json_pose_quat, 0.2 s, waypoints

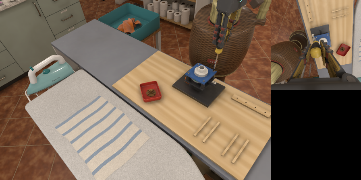R 504 28 290, 0 0 -100, 85 -52 0, 31. Camera 1192 33 747, -56 -35 -75, -41 90 -12
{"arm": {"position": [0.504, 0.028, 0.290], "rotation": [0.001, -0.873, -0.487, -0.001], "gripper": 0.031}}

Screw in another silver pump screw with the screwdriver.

{"arm": {"position": [0.505, 0.028, 0.287], "rotation": [0.001, -0.972, -0.236, 0.003], "gripper": 0.022}}
